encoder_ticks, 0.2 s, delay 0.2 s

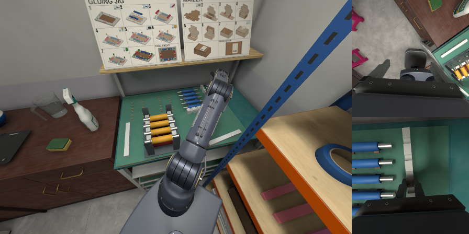R joints 87 42 11 44 2 59 -42, 192 -848 45, 26 -23 -94, -67 -74 0, 19. L joints -27 25 0 49 -19 114 20, 458 145 392, 0 0 -100, 0 -100 0, 110. Torso joints 478. Base. Head -58 49. Camera 13 -68 639, 35 -56 -75, -85 -53 0
3035,2525,2178,2549,2075,2720,1572,19,1741,2337,2044,2602,1828,3345,2275,110,478,0,0,2048,1389,2604

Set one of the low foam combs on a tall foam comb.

3032,2514,2176,2540,2075,2740,1577,14,1741,2336,2044,2602,1828,3345,2275,110,478,0,0,2048,1391,2603
